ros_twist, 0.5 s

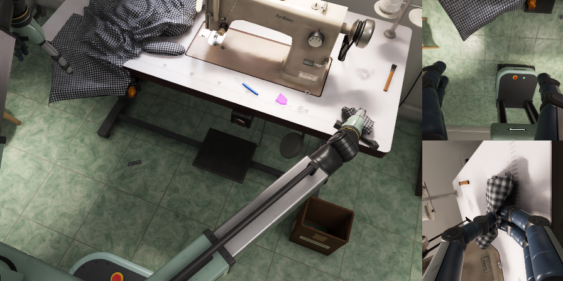R 858 -546 797, 82 -18 -54, -53 12 -84, 0, tips 0 -2 143, 12 10 145, -12 10 146. L 593 311 964, 0 0 -100, 0 -100 0, 126, tips 0 75 145, 12 -74 147, -12 -74 147. Camera 147 -354 1716, 45 18 -87, 38 -93 0

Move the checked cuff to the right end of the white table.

right_twist: {linear: {x: -0.021, y: -0.002, z: -0.010}, angular: {x: 0.04, y: 0.12, z: 0.00}}
right_gripper: {position: 0.000}
right_thumb: {thumb_x: 0.000, thumb_y: 0.000, thumb_z: 0.000}
right_index: {index_x: 0.000, index_y: 0.000, index_z: 0.000}
right_middle: {middle_x: 0.000, middle_y: 0.000, middle_z: 0.000}
left_twist: {linear: {x: 0.000, y: 0.000, z: 0.000}, angular: {x: 0.00, y: 0.00, z: 0.00}}
left_gripper: {position: 0.126}
left_thumb: {thumb_x: 0.000, thumb_y: 0.000, thumb_z: 0.000}
left_index: {index_x: 0.000, index_y: 0.000, index_z: 0.000}
left_middle: {middle_x: 0.000, middle_y: 0.000, middle_z: 0.000}
